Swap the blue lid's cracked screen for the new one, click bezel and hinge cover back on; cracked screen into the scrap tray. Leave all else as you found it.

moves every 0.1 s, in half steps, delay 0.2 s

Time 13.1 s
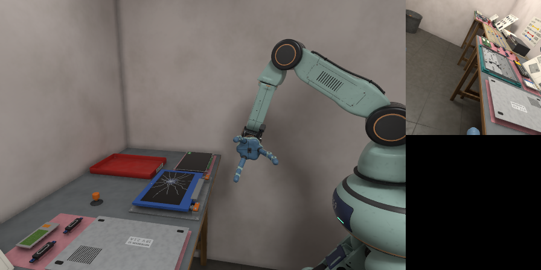C515 R537568414478508403403505523142t500418647i571541647m429541647e576482453

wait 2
R502500499503498496500
R503500496505498491500
R505498496508496485500
R505496496512494479500
R505496496516494473500
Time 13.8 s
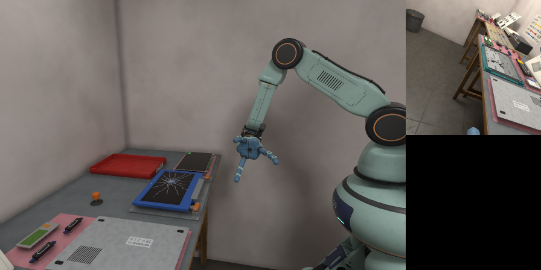C515 R537568413479510403403507522142t500418647i571541647m429541647e576481452

R507498497519496466500
R508496498523498465500
R508494503529502462500
R508494507533506458500
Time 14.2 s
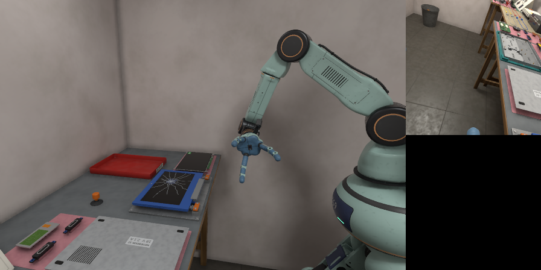C515 R539568413486524404405524520142t500418647i571541647m429541647e579475448

R506492513538512458500
R502488519542518458500
R499484527546524461500
R496478533547532464500
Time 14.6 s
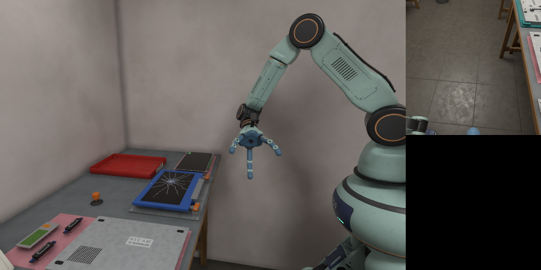C515 R541567414492549413417545533142t500418647i571541647m429541647e586464441

R490470540548540471500
R486460544547546478500
R480452547544552486500
R475440550542558496500
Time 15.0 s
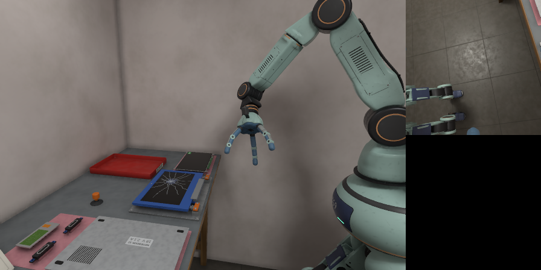C515 R539563422491577437442548567142t500418647i571541647m429541647e598453430

R473428550539562504500
R472418549533562513500
R471408542526562521500
R471400538520560528500
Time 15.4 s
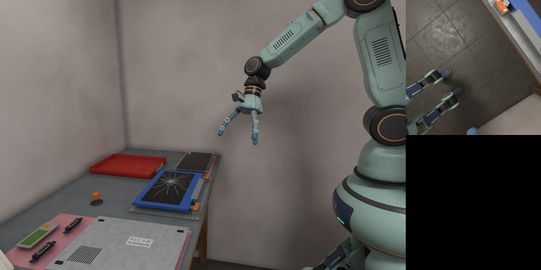C515 R534551434476592471480525595142t500418647i571541647m429541647e614444420

R475394532514556533500
R477388526510554540500
R483388521504548542500
R488390512498540543500
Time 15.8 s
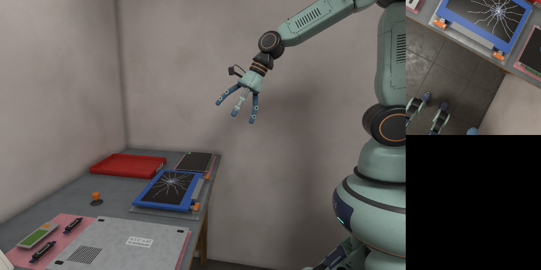C515 R527529444451587501520511597142t500418647i571541647m429541647e632440411

R493394508496534542500
R497402504495528540500
R502412499493522537500
R503424496491518533500
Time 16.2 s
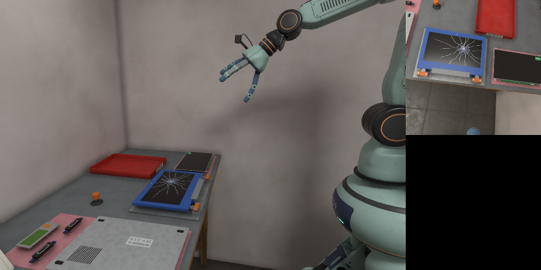C515 R524504447430568519545522587142t500418647i571541647m429541647e647440405

R505436496491512528500
R505450496493508523500
R503464496496506515500
R501482497497504508500
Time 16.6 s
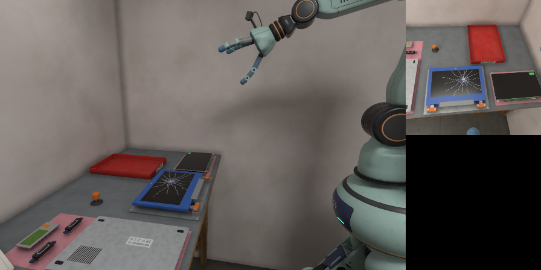C515 R524486447418551526549539578142t500418647i571541647m429541647e657442403

R500492500
hold
hold
hold
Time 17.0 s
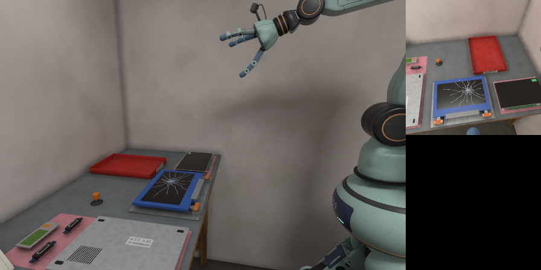C515 R524481447415545527548545575142t500418647i571541647m429541647e660442402

B505500500
B515499501
R496502500 B528498502
B539497503
B548497503
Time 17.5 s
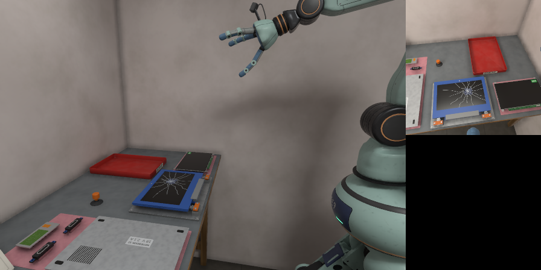C515 R523480447415545527548545576142t500418647i571541647m429541647e657442403

B555497503
B561497503
B564496504
B565496504
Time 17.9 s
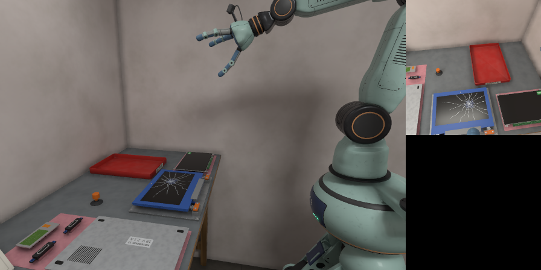C515 R503480451415545526547545576142t500418647i571541647m429541647e638442408

B564496504
B561496504
B556497504
B548497503
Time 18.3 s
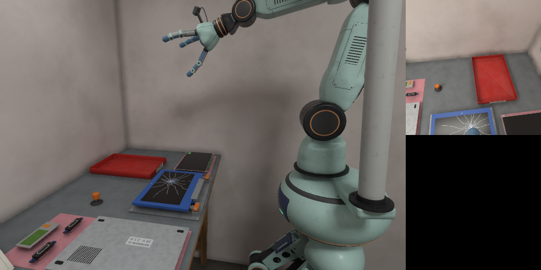C515 R475481457414545525546545576142t500418647i571541647m429541647e611442415

B539498502
B527498502
B516499501
hold
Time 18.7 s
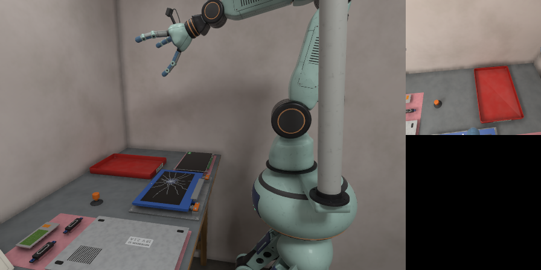C515 R452481461414545525546545577142t500418647i571541647m429541647e590442421

hold
B500500500
hold
hold
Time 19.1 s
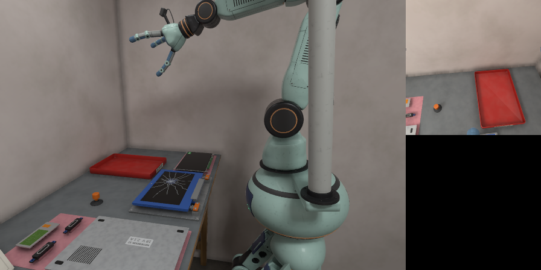C515 R449481462414545524546545577142t500418647i571541647m429541647e586442422

hold
hold
hold
hold
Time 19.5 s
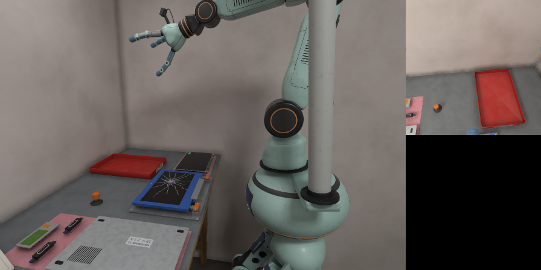C515 R449481462414545524546545577142t500418647i571541647m429541647e586442422

hold
hold
R509512496509492491500t500502500i498499500m502499500
R520524491520484482500t500512500i490494500m510494500
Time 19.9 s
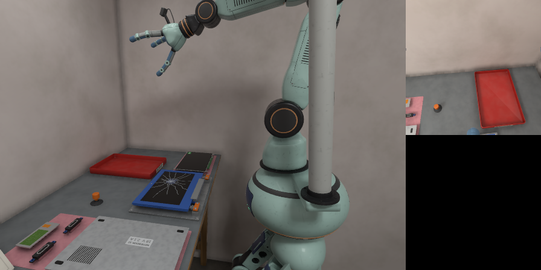C515 R449481462414545524545545577142t500418647i571541647m429541647e586442422

R531536485531474472500i490494500m510494500
R541546483539466466500t500510500i491495500m509495500
R544552481542462462500t500507499i491495499m509495499
R543552479539460461500t500506500i491495500m509495500
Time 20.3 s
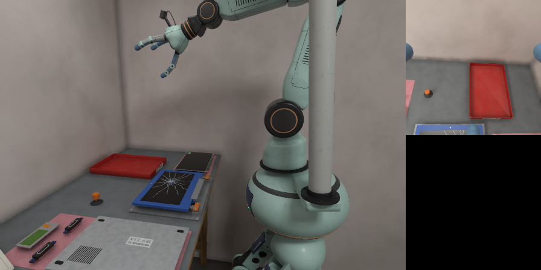C515 R453486460418552522541528587129t500428647i563536647m437536647e588443421

R542554480537456461500t500505500i490495500m510495500
R542554482537454462500t500506500i490494500m510494500
R542552482534452464500t500507500i490494500m510494500
R542550480532452465500t500508500i490494500m510494500
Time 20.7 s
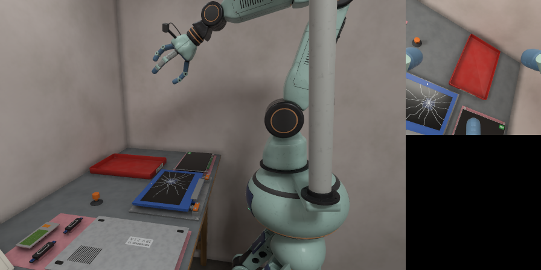C515 R463498455428568517514491599108t500436647i553530647m447530647e591443420

R542552480530448466500t500508500i490494498m510494498
R542552480528446465500t500508500i490494494m510494494
R542552480526446466500t500508500i490494490m510494490
R542552480524444467500t500508500i489494488m511494488
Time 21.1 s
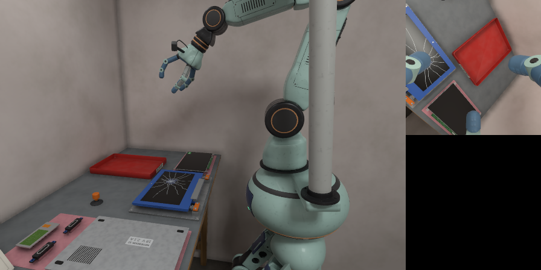C515 R473509451442581512472467590084t500444647i541524646m459524646e592444421

R542552482520444468500t500512494i496498494m504498494
R542552480519442469500t500512491i497498495m503498495
R540552481515440471500t500512489i498499498m502499498
R541552483512442470500t500511493i496498497m504497497
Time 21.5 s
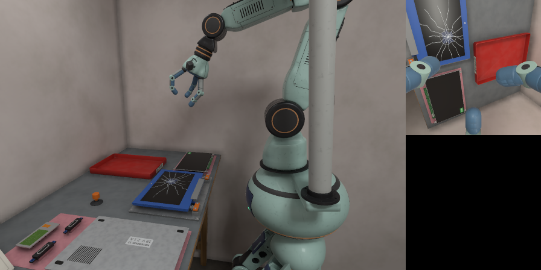C515 R482521447459591508431464563057t500455646i528516635m472516635e591443422

R531540485509452476500t500514498i485492492m515492492
R523528489508464483500t500499501i499500500m501500500
R513514494503482492500t500498497
Rt500497496i506503503m494503503
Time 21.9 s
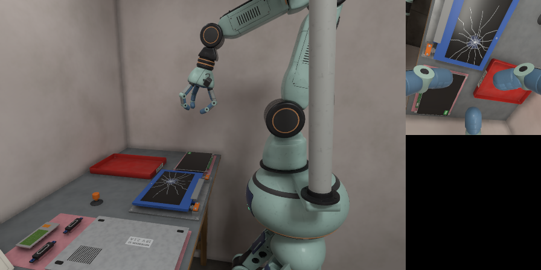C515 R491532443476597504406476524040t500471636i524514631m476513631e587442424

Rt500500497i504502501m496502501
Rt500501499
R500502500
R500506500
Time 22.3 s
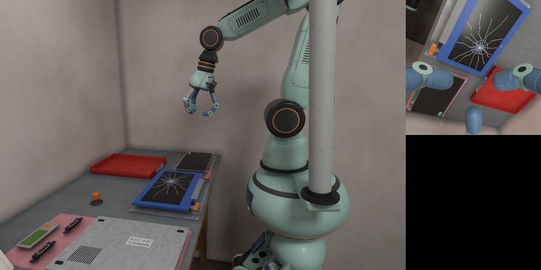C515 R493534442479598503404479516043t500470633i525515632m475515632e586442425

R500514500501500497500e498514501
R502524499e498526501
R504532498e502538499
R502534499e504540498
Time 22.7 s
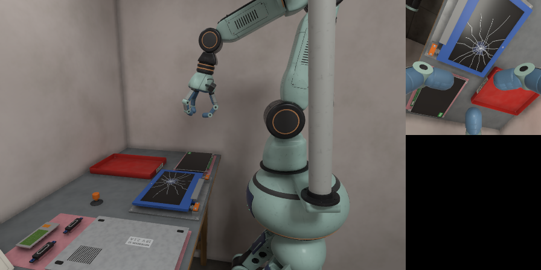C515 R493537442480598503403480516044t500470633i526515632m474515632e586443425

R498546501e500544500
R498552501e497542499
R498550501e497540499
R500542500e500540500
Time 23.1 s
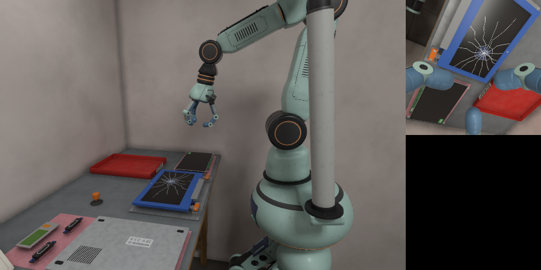C515 R493546442480598504403480516044t500470633i526515632m474515632e586451425

R500538500e502540499
R500544500e500540500
R498540501e500538500
R498540501e500538500
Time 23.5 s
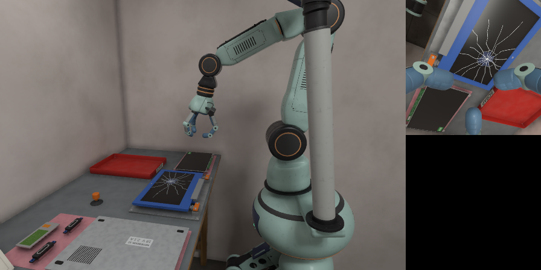C515 R493556442480598504403480516044t500470633i526515632m474515632e585460425

R500540500e500538500
R500544500e500540500
R498544501e500542500
R498546501e500544500
